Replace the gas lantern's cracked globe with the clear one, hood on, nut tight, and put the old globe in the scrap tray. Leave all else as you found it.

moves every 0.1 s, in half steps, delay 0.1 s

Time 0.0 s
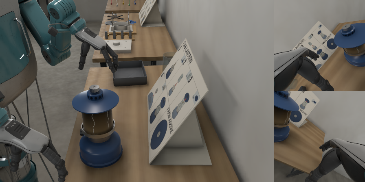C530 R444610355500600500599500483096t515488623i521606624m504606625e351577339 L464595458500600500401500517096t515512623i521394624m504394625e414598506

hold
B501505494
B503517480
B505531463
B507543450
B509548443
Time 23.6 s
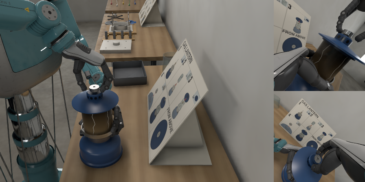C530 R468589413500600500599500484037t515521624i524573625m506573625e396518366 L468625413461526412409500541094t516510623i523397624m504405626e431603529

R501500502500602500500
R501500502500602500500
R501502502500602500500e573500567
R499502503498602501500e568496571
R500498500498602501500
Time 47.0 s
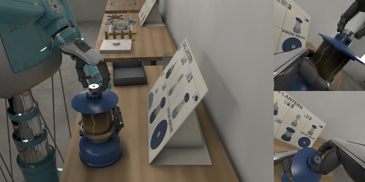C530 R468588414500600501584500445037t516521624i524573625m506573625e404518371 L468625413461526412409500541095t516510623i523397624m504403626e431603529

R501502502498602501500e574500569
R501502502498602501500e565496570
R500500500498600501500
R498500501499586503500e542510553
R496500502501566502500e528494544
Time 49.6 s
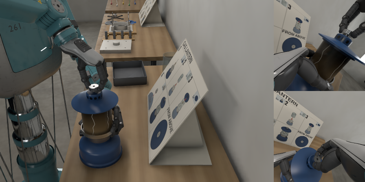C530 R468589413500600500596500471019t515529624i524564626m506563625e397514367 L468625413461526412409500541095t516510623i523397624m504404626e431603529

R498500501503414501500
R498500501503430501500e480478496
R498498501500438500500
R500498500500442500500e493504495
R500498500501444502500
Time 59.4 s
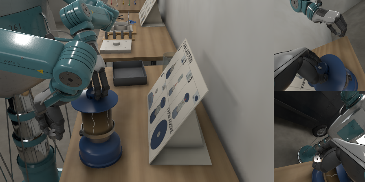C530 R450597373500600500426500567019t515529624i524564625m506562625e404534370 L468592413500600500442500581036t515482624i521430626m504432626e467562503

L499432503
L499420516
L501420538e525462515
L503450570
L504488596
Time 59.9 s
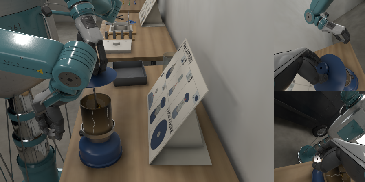C530 R450597372500600500426500567019t515529624i524564625m506562625e404535370 L468574421500600499442501581036t516482624i521430626m504433626e472554507

L504526600
L504554594503498501500
L503574583t500483497
L502588572501498502500
L503596561500498500500
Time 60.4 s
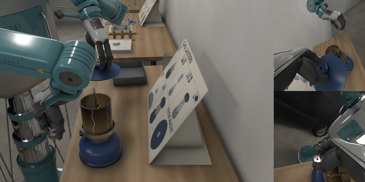C530 R450597373500600500426500567019t515529624i524564625m506562624e404535370 L469589445500600500441500581036t515482624i521430626m504433626e474567531

L503598552502498499500e480540574
Rt501514496m500496499 L501602544503498501500e477536567
L501604538501498502500e471538559
L500608531500498500500e468538549
L501608524500498500500e467536538
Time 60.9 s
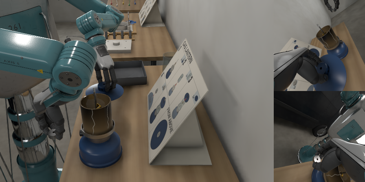C530 R450597373500600500426500567019t514529624i524564625m506562625e404534370 L470616456500600500439500580036t515482624i521430626m504433626e467577548

L502606517500498500500e468534527
L502600513500498500500e470530517
L499578507e477522507
L499554503e483516502
L500536500e488510499
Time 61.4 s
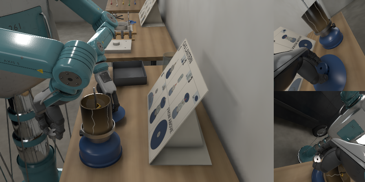C530 R450597373500600500426500567019t514529624i524564625m506562625e404534370 L470640459500600500438499579036t515482624i521430626m504433626e460584552

L500524500e493508499
L500512500e496504500
Le500502500
hold
hold
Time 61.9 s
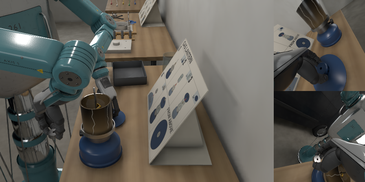C530 R450597373500600500426500567019t514529624i524564625m506562625e404535370 L470643459500600500438500579036t515482624i521431626m504433625e460585552

Lt499487498i500509498m501505499
Lt500496500i500503500m500502500
Lt500501500i500499500m500499500
L500498500t500501500i500499500
L500486500t500501500i500498500m500498500
L500468500t500502500i500498500m500498500
L501446497t500505500i500493500m500493500
L505428491t500509500i500488500m500486500
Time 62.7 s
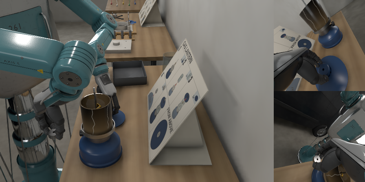C530 R450597373500600500426500567019t514529624i524564625m506562625e404535370 L470636459500600500438500579044t515486625i521426626m504429626e461584552

L510414480t500513499i500485499m500482499
L515404466500502500500t500515499i500484499m500481499e535464463
L517402456t500516499i500483499m500482499e538460450
L517404447500504500500t500517498i500486500m500483500
L512410438t500517494i500484496m500483497
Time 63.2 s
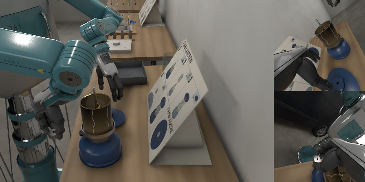C530 R450597373500600500426500567019t514529624i524564625m506562625e404535370 L474612450500600500440500580095t515510624i521400625m504400625e470575541

L510414433500502500500t500515493i500484493m500483494
L504418427500502500500t501515491i500482489m500484491
L498424423t499510494i500485491m501488493
L490432416500502500500t501505497i500490493
L483446410t499501498i500498497m500498498
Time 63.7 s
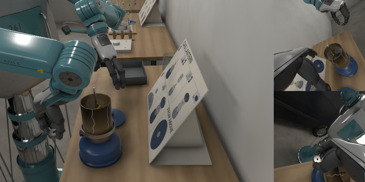C530 R450597373500600500426500567019t514529624i524564625m506562625e404534370 L474590430499600500441499581096t515529614i521378615m504378616e473565518

L475470412t499499499e480466414
L470498421499500498500t500499500e474478428
L479526448
L490540476t501500500
L497530495
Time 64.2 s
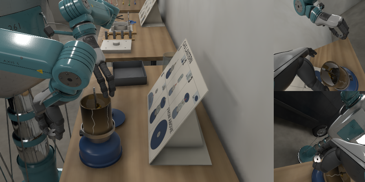C530 R450597372500600500426500567019t514529624i524564625m506562625e404534370 L468591413500600501441499581096t515528614i521378614m504378615e467561503

hold
L498502501
hold
L500502500
hold
L501508502t500495503i500505504m500505504
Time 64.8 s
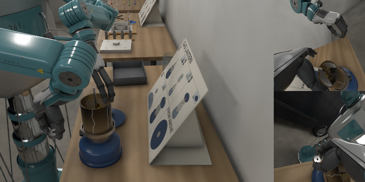C530 R450597373500600500426500567019t514529624i524564625m506562625e404534370 L468593413500600500441500581096t515528614i521378614m504378615e467562503

L501520502t500489507i500510507m500511507
Rt503513496i499491497 L502530504t500489507i500512508m500512508
L502538504i500512507m500512506
L501538502i500512506m500511504
L500532500t500495502i500513503m500511502
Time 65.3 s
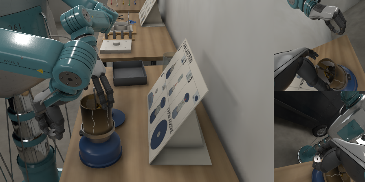C530 R450597373500600500426500567019t515529624i524564625m506562625e404534370 L469600413500600500442500581096t515517621i521392623m504392624e465566505

L500520500t500491504i500511502m500510501
Lt500489503i500509500m500512500
Lt500490502i500504500m500505500
Lt500496501i500498500m500505500
Lt501492503i500503501m500501500
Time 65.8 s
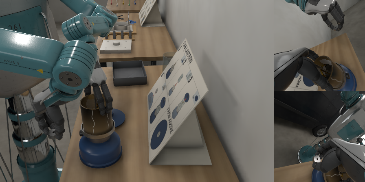C530 R450597373500600500426500567019t515529624i524564625m506562625e404534370 L469603413500600500441500581090t515510623i521404625m504405625e465567505

Lt500487504i500509501m500504500
Lt500482504i500513501m500506500
Lt500484503m500507500
hold
Li499511501
hold
L500494500
L500482500
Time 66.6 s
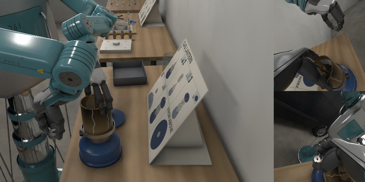C530 R450597373500600500426500567019t515529624i524564625m506562625e404534370 L469603413500600500441500581085t515506625i521405626m504406625e465567505

L500462500
L498442501
L500420500
L500402500500498500500e522436485
L501392502500488500500e525414483
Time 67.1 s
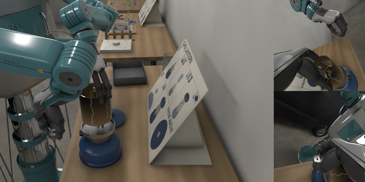C530 R450597373500600500426500567019t515529624i524564625m506562625e404534370 L469589414500600500441500581085t515506625i521405626m504406625e468558502

L500394509500474500500t499487502i500512501e523402482
L499400521500466500500e520400490
L503408538500464500500e519408506
L506424562500462500500e522412527
L509448582501462502500e527416551
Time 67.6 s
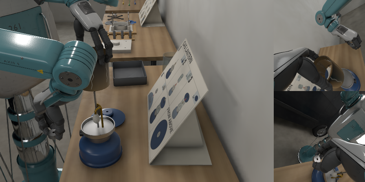C530 R450597372500600500426500567019t515529624i524564625m506562625e404534370 L469562420500600499422501563085t514506625i521406626m504406625e474533503

L512474597503462501500e527426565
L512494603503462501500e524434573
L512508603501462502500e517444572
L512516603501462502500e509440573
L512524601502462499500e503440570
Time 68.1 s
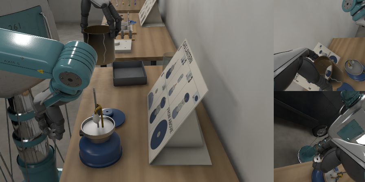C530 R450597373500600500426500567019t515529624i524564625m506562625e405534370 L472558445500600499405500532085t514506625i521406626m504406625e480515522

L513530600503462501500e497446566
L512528599501462502500e496458564
L512532599501462502500e497474562
L512532599503462501500e498486559
L514534598503462501500e495488558
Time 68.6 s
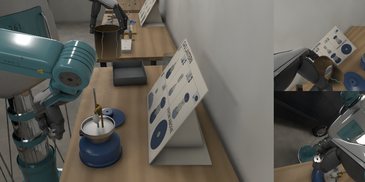C530 R450597373500600500426500567019t515529624i524564625m506562625e404534370 L475566472500600499400500497085t514506625i521406626m504406625e479506539

L513536596501462502500e494492561
L513538596500462500500e496506560
L513540596502462499500e499520561
L512540594503462501500
L512540592503464501500t501487503i499511501m501506500
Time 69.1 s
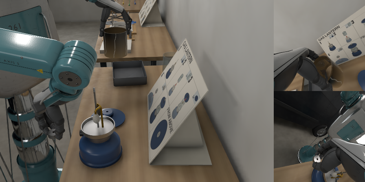C530 R450597373500600500426500567019t515529624i524564625m506562625e404534370 L479577498500600499407500462085t514506625i521406626m504406625e478509556

L512540594502464499500
L512542594500462500500
L514544593500462500500e476534574
L513544591502462499500
L513546590502462499500
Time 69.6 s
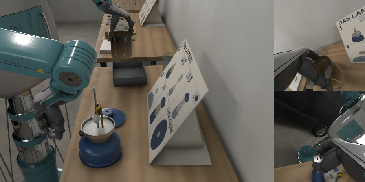C530 R450597373500600500426500567019t515529624i524564625m506562625e404534370 L482588523500600499426500433086t515507625i521406626m504406626e472519576

L514548589500462500500
L514552589500462500500
L513556585502462499500
L512562579502464499500
L509560560500470500500e476532525
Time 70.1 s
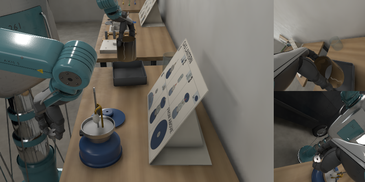C530 R450597373500600500426500567019t515529624i524564625m506562625e404534370 L486603547500600500454500411086t515507625i521406626m504406626e462529591

L504554536500478500500e491530509
L502538517502488499500e500522500
Le502508499
L500502500499498498500
hold
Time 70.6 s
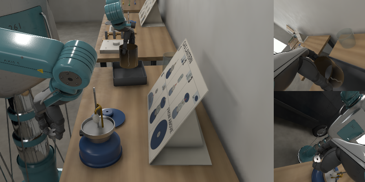C530 R450597373500600500426500567019t515529624i524564625m506562625e404534370 L487613554500600500467500406086t515507625i521406626m504406626e461534592

L500498500500500500500
L500506500
L500522500
L500540500
L499550498e511524486
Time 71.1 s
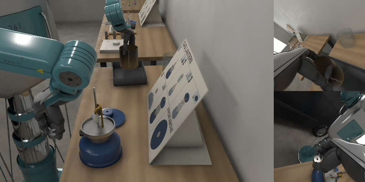C530 R450597373500600500426500567019t515529624i524564625m506562625e404534370 L487616554500600500467500406086t515507625i521406626m504406626e463535591

Rt502513497i498490497 L499548498e509526487
L500538500e506520490
L500526500e502518495
L500520500
L500512500
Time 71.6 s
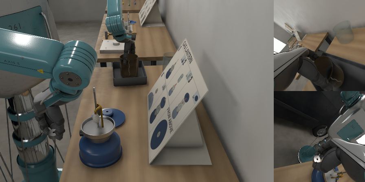C530 R450597373500600500426500567019t515529624i524563625m506562625e404534370 L487627554500600500467500406086t515507625i521406626m504406626e464541588

L500504500
hold
Lt501487503
hold
L500502500t500493502i499506501m500503500
Lt500499500i500499500m500499500
Lt500501500
Li500499500m500498500
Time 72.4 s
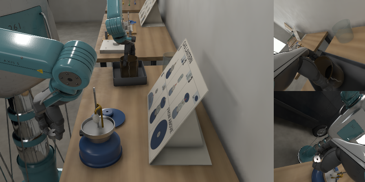C530 R450597373500600500426500567019t515529624i524563625m506562625e404534370 L487628554500600500467500406090t515509624i521404626m504405626e464541588

L500492500t499501500i500498500m500498500
L500478500t500502499i500497500m500497500
L503460501t500510496i500490498m500488499
L505442502t501514493i500485494m500483495
L525438506t500516491i500482491m500482492
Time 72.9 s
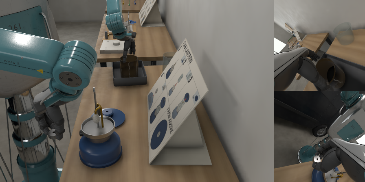C530 R450597373500600500426500567019t515529624i524563625m506562625e404534370 L487620554500600500467500406096t515518621i521393624m504393624e462538591

L557444512t498514491i500485490m500485491
L584458517t500507495
L598472519t501501499
L603482519
L604488521
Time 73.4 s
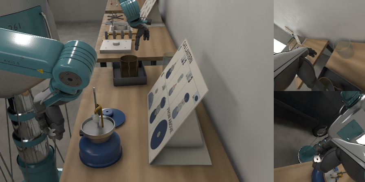C530 R450597373500600500426500567019t515529624i524563625m506562625e404534370 L509610558499600500467500406096t515528614i521378614m504378615e463535590

L604494521e530494465
L604500521e534494459
L601510520
L595526521
L572538516
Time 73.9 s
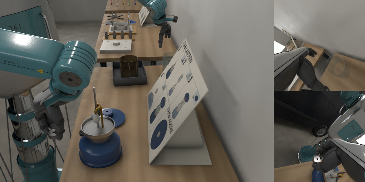C530 R450597373500600500426500567019t515529624i524563625m506562625e404534370 L536611564499600500467499406096t515528614i521378614m504378615e472536579

L539546508
L514540502501500497500
hold
hold
hold
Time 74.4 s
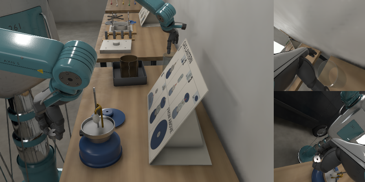C530 R450597373500600500426500567019t515529624i524563625m506562625e404534370 L541618565500600500467500406096t515528614i521378614m504378615e474540574

L500514500t500495503i500504504m500506504
L498528501t500489507i500510507m500511508
L498538501t500489507i500512508m500512508
L498540501i500513507m500513506
L500534500t500497501i500512505m500513503
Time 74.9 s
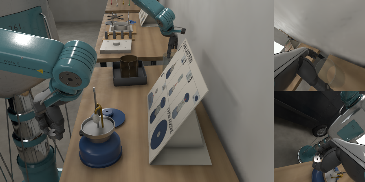C530 R450597373500600500426500567019t515529624i524563625m506562625e404534370 L541626565500600500467500406096t515518621i521390622m504391624e475543572

L499526498t500494502i500512503m500512501
L499514498t500490503i500509501m500511500
Lt500490503i500509500m500512500
Lt500492501i500506500m500506500
Lt500498500i500507500m500499500
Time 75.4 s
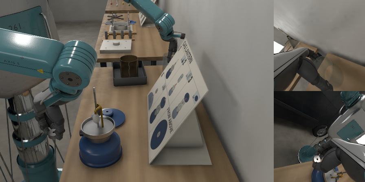C530 R450597373500600500426500567019t515529624i524563625m506562625e404534370 L541629565500600500467500406086t515508624i521406625m504407625e475545570

Lt500496502i500509501m500506500
Lt500490503i500512501m500509500
Lt500482504i500514501m500510500
Lm500507500
Lt500481504i499512500
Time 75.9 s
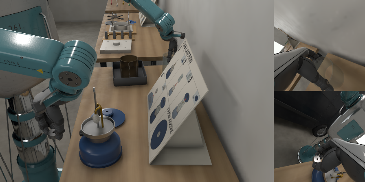C530 R450597373500600500426500567019t515529624i524563625m506562625e404534370 L541629565500600500467500406086t515510624i522408625m504409626e475545570

Li499513500
L500500500m500508499
L500490500
L499476498e499480507
L493458486500506500500
L484446468500514500500
L474440446500522500500
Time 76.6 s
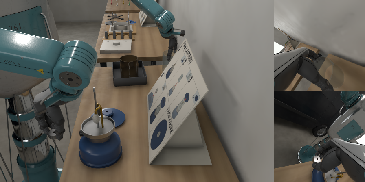C530 R450597373500600500426500567019t515529624i524563625m506562625e404534370 L540623563500600500464500407086t515509624i521408625m504409625e474540574

L466438430500528500500
L459440420500530500500
L457444416501532502500e498472505
L458448414499532503500e503476496
L458450414499530503500e507478488
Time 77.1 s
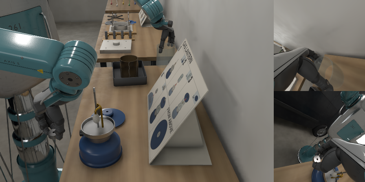C530 R450597373500600500426500567019t515529624i524563625m506562625e404534370 L530607543501600500441501420086t515509624i521408625m504409625e473533577

L457452412501530502500e511480481
L457454412500532500500e514480473
L457454412498532501500e512480474
L456454410498530501500e516478463
Rt501514496m501496498 L456456410501530502500
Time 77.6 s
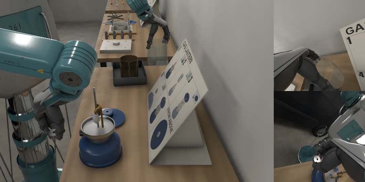C530 R450597373500600500426500567019t515529624i524563625m506562625e405534370 L518594519501600500420500440086t515509624i521408625m504409625e476527571

L458458409501530502500
L458456409498530501500
Re499500498 L456458410498532501500e515474448
L456460410500532500500e513474445
L458460409500530500500e510472439
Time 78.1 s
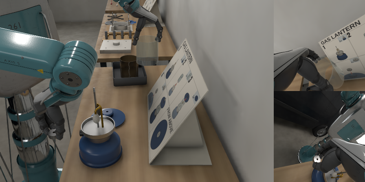C530 R450597373500600500426500567019t514529624i524563625m507562625e404534370 L506583495500600500406500465086t515509624i521408625m504409625e480522557

L457458407500530500500
L455460408501530502500
L456462410499530503500
L458464409498532501500
L457464407500532500500e494474432
